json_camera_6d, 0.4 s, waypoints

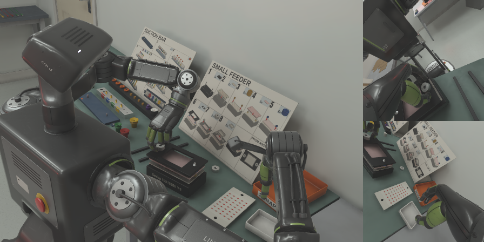R 215 169 927, -5 86 51, 28 -48 83, 40, tips 15 19 124, 23 74 125, 6 74 125, -10 40 66, -21 40 59. L -68 74 1167, -5 86 51, 70 -34 64, 33, tips 15 -23 124, 23 -71 125, 6 -71 125, -10 -40 66, -22 -39 59. Base. Camera 1563, 5 -86 -50
{"right": {"position": [0.215, 0.169, 0.927], "rotation": [-0.958, -0.183, 0.220, 0.282, -0.476, 0.833], "gripper": 0.040, "thumb": [0.015, 0.019, 0.124], "index": [0.023, 0.074, 0.125], "middle": [0.006, 0.074, 0.125], "ring": [-0.010, 0.040, 0.066], "little": [-0.021, 0.040, 0.059]}, "left": {"position": [-0.068, 0.074, 1.167], "rotation": [-0.717, -0.380, 0.584, 0.695, -0.336, 0.636], "gripper": 0.033, "thumb": [0.015, -0.023, 0.124], "index": [0.023, -0.071, 0.125], "middle": [0.006, -0.071, 0.125], "ring": [-0.010, -0.040, 0.066], "little": [-0.022, -0.039, 0.059]}, "base": [0.000, 0.000, 0.000]}

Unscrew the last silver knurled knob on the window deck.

{"right": {"position": [0.215, 0.169, 0.927], "rotation": [-0.958, -0.183, 0.220, 0.282, -0.476, 0.833], "gripper": 0.040, "thumb": [0.015, 0.019, 0.124], "index": [0.023, 0.075, 0.125], "middle": [0.006, 0.074, 0.125], "ring": [-0.010, 0.040, 0.065], "little": [-0.022, 0.040, 0.059]}, "left": {"position": [-0.069, 0.074, 1.168], "rotation": [-0.728, -0.378, 0.572, 0.684, -0.342, 0.644], "gripper": 0.028, "thumb": [0.015, -0.026, 0.124], "index": [0.023, -0.068, 0.125], "middle": [0.006, -0.067, 0.125], "ring": [-0.010, -0.040, 0.066], "little": [-0.021, -0.040, 0.059]}, "base": [0.000, 0.000, 0.000]}
